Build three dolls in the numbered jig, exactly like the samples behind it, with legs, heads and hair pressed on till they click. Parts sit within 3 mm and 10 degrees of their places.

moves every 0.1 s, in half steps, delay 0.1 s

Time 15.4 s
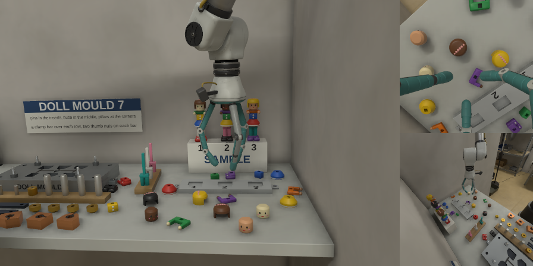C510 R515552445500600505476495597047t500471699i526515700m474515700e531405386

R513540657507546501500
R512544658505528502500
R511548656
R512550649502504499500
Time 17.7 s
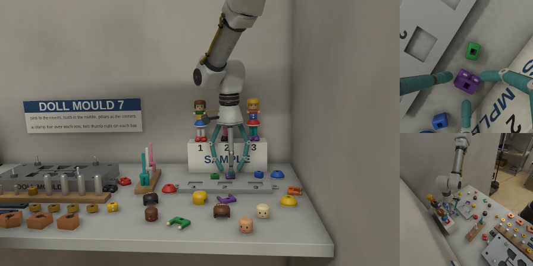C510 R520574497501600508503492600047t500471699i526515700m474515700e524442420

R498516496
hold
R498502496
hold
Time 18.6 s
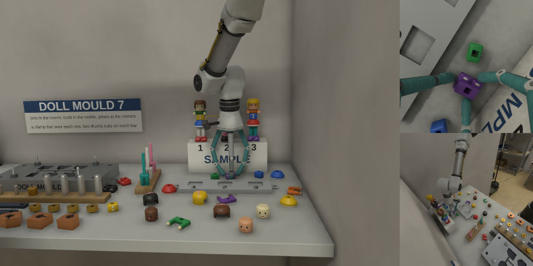C510 R520577497501600508503492600037t500475699i521512700m479512700e523444421

Rt500504500i499500500m501500500
Rt500501500i498499499m502499499
Rt500504498i492496497m508496497
Rt500505499i489494497m510494497
Ri490495497
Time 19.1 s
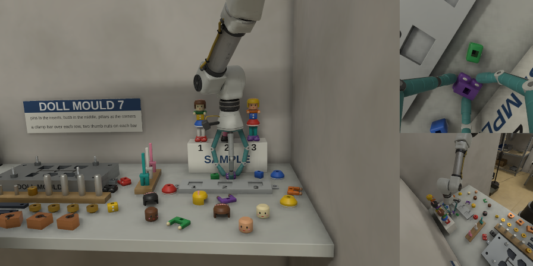C510 R520577497501600508503492600032t500477699i520511699m480511699e523444421

Rt500505499m509496498
Ri492496498
hold
Ri491496498
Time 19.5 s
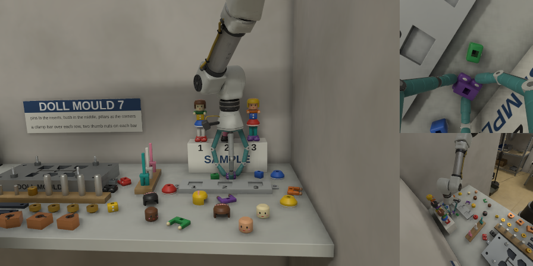C510 R520577497501600508503492600031t500478699i519510699m480510700e523444421

hold
Rt500502500i495498499m505498499
Rt500499500i500500499m500499500
Ri501500500m499500500
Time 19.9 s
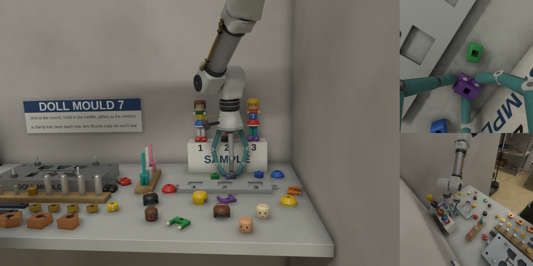C510 R520577497501600508503492600032t500478699i520511700m480511700e523444421

Rt500499500i501501500m499501500
Rt500498500i502501500m498501500
Rt500497500i502501500m498502500
Rt500495500i505503500m495503500
Rt500496500
hold
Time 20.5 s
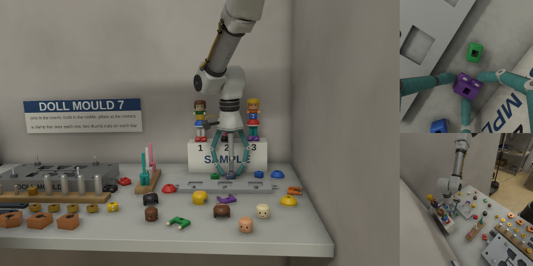C510 R520577497501600508503492600043t500472699i525513700m475513700e523444421

Rt500498501
R496490497
R496476497
R496462497t500499500
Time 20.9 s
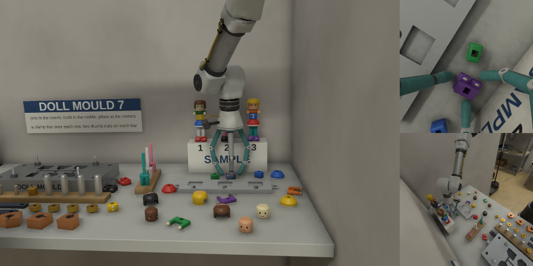C510 R520576497501600508503492600047t500470700i526514700m474514700e524443420

R498454496
R498460496
R498474496t500501500
hold
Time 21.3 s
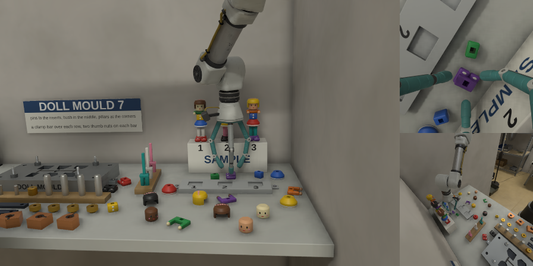C510 R520570497501600508503492600048t500469700i526514700m474514700e525440418

hold
hold
R500494500496500500500
R498492501491500500500
R497494504487500502500
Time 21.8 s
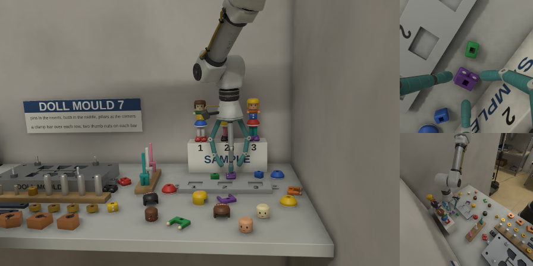C510 R520569497501600507503493600047t500470700i526514700m474514700e525440419

R496498502487500502500
R497500499491500500500
hold
hold
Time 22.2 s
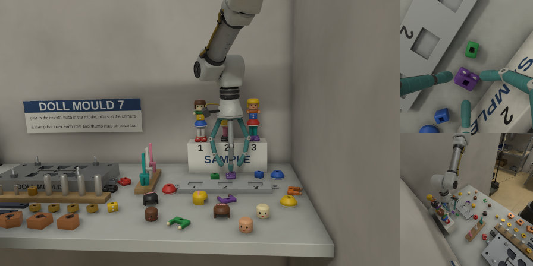C510 R520569498500600501503499600047t500470700i526514700m474514700e524442421

hold
R500508496498500501500
R500520496
R500532496
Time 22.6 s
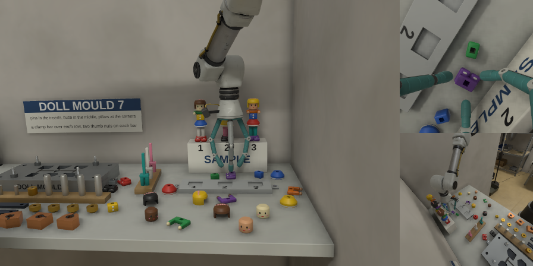C510 R520570497500600500503500600047t500470700i526514700m474514700e523442422

R501534497
R498528496
R498518496
R498508496
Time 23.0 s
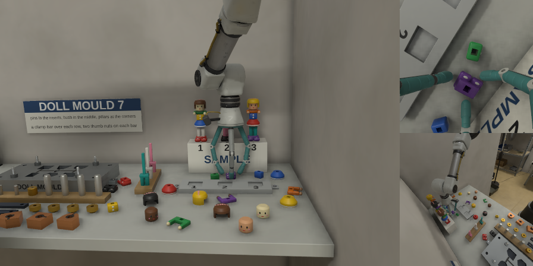C510 R520576497500600499503501600047t500470700i526514700m474514700e521446424

hold
hold
Rt500504500i497499500m504499500
Rt500506500i495498500m506498500
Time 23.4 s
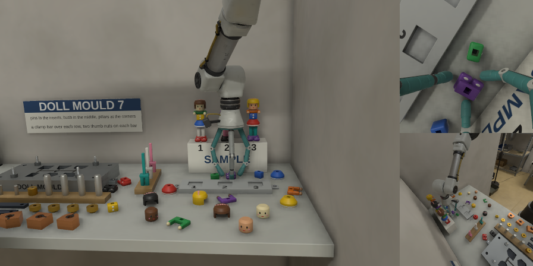C510 R520577497500600499503501600046t500472700i526514700m474514700e521446424

Rt500506500i495498500m506497500
Rt500506500i495497500m505497500
Rt500506500i495497500m505497500
Rt500502499i499499499m502499499
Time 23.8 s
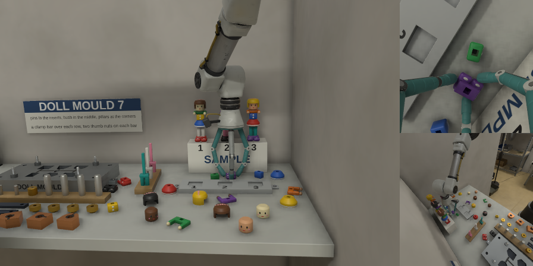C510 R520577497500600499503501600033t500478700i521512700m480512700e521446424

Rt500505498i494496498m507496497
Rt500507498i491495497m510494497
Rt500506498m509495497
hold
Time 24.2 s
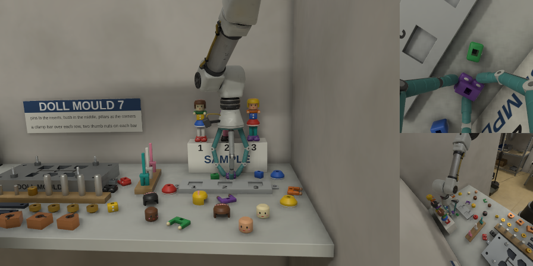C510 R520577497500600499503501600031t500480699i520511700m482511699e521446424

Ri491496497
hold
hold
Rt500503500i496498499m504498499
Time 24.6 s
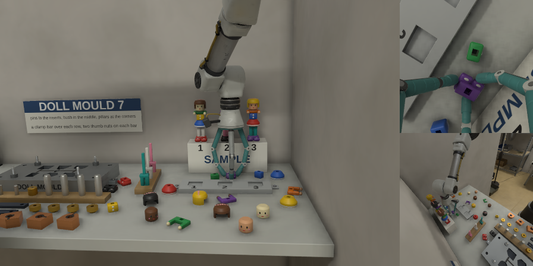C510 R520577497500600499503501600030t500480699i520511699m481511699e521446424

Rt500501500i501500500m501500500
Rt500499500m499501500
Rt500498500i501501500m499501500
Rt500497500i501501500m498501500
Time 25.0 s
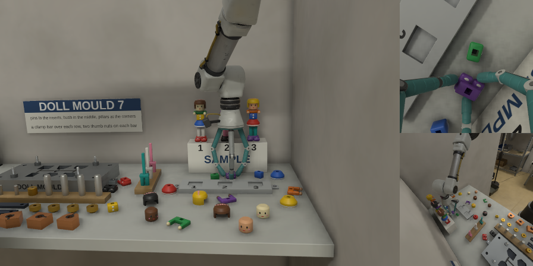C510 R520577497500600499503501600034t500478699i522512699m480512700e521446424

Rt500497500i502501500m498501500
Rt500494500i505503500m495503500
Rt500494500i503502500
hold
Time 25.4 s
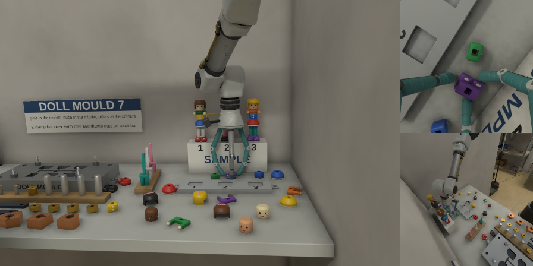C510 R520577497500600499503501600045t500472699i526515700m475515700e521446424

hold
R498490496
R498476496
R497462499
R496454497
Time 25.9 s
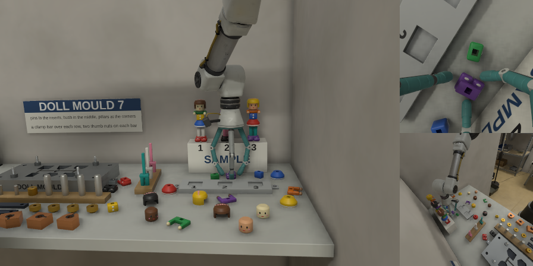C510 R520576497500600499503501600047t500470699i526515700m475515700e521446424

R498460496
R498474496
hold
hold
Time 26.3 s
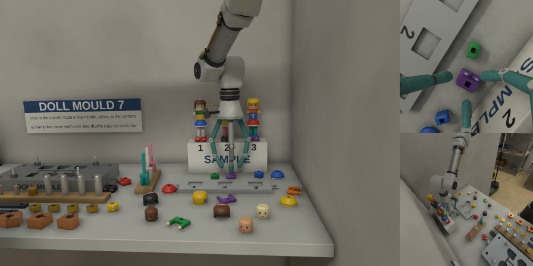C510 R520570497500600500503500600047t500470699i526515700m475515700e523443422

hold
R496494497
R496492497
R498494496
R499498498
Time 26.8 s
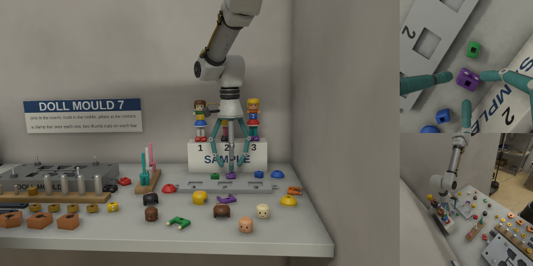C510 R520569497500600499503501600047t500470699i526515700m475515700e523442421

hold
hold
hold
hold
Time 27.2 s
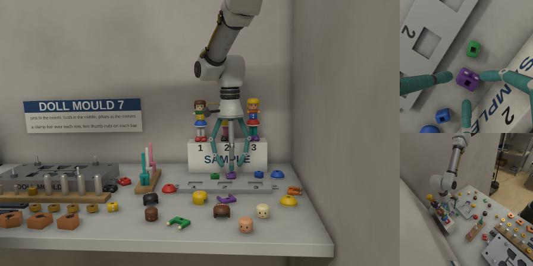C510 R520570497500600499503501600047t500470699i526515700m475515700e523443422

R496508497
R496520497501498497500
R496530497
R499532498
R499528498500498500500
